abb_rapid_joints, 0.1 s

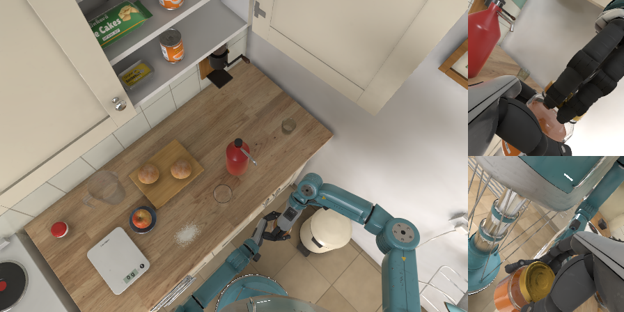R joints 79 19 -93 78 -61 77 90, 382 -31 1120, 0 3 -100, -79 61 2, 71, tips 15 3 124, 22 89 126, 5 88 126. L joints 2 18 -43 98 12 -4 85, 388 -45 1065, 15 -97 -17, -99 -16 0, 63, tips 17 -7 126, 20 -91 128, 4 -79 125. Torso joints 525. Camera 181 155 2279, 37 0 -93, 3 -100 1
T_ROB_R: MoveAbsJ [79.1,19.1,-93.2,78.4,-61.3,77.0,89.8], vmax, fine, tool0;
T_ROB_R: g_MoveTo 71.1;
T_ROB_R: Set_thumb [14.9,2.6,124.0];
T_ROB_R: Set_index [21.6,89.2,125.8];
T_ROB_R: Set_middle [4.6,88.2,125.6];
T_ROB_L: MoveAbsJ [1.7,18.3,-43.4,97.9,12.3,-3.6,85.3], vmax, fine, tool0;
T_ROB_L: g_MoveTo 62.9;
T_ROB_L: Set_thumb [16.9,-6.8,125.5];
T_ROB_L: Set_index [20.0,-90.9,128.1];
T_ROB_L: Set_middle [3.6,-78.6,125.3];
Set_torso [524.6];

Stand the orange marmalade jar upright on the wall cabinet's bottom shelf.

T_ROB_R: MoveAbsJ [79.9,19.4,-92.9,79.1,-60.9,77.4,90.5], vmax, fine, tool0;
T_ROB_R: g_MoveTo 69.1;
T_ROB_R: Set_thumb [14.5,4.5,125.0];
T_ROB_R: Set_index [21.7,88.7,125.8];
T_ROB_R: Set_middle [4.6,87.9,125.6];
T_ROB_L: MoveAbsJ [1.6,18.3,-43.3,98.2,12.3,-3.9,85.3], vmax, fine, tool0;
T_ROB_L: g_MoveTo 48.2;
T_ROB_L: Set_thumb [20.9,-38.8,122.5];
T_ROB_L: Set_index [20.3,-79.5,129.1];
T_ROB_L: Set_middle [3.9,-68.7,122.5];
